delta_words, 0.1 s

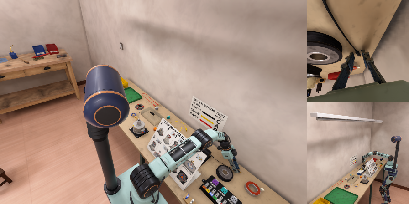R 671 1024 591, 49 77 -41, 64 0 77, 30. Base. Camera 1048, 3 59 81, 100 -5 0

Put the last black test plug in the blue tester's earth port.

R down 4 tipaway 0 open 1 B500500500
